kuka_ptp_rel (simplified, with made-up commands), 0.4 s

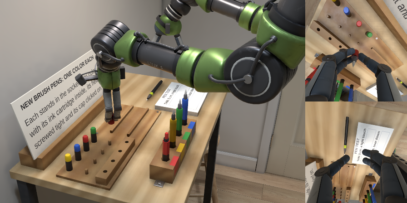R joints 19 2 99 23 -68 144, 525 -333 138, 0 1 -100, -97 -25 0, 30, tips 0 -24 145, 12 23 147, -12 23 146. L joints -17 13 79 24 -62 138, 570 34 103, -1 3 -100, 60 -80 -3, 6, tips 0 12 145, 12 -11 147, -12 -11 147. Torso joints 822. Base. Camera 193 777 585, 29 -83 -47, -94 -33 1

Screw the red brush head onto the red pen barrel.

R: PTP_REL {A1 0.00, A2 0.07, A3 -0.13, A4 0.00, A5 0.03, A6 -0.01}
R: GRIP(30.3)
L: PTP_REL {A1 -1.44, A2 -13.20, A3 20.85, A4 -8.10, A5 -3.19, A6 15.33}
L: GRIP(0.0)
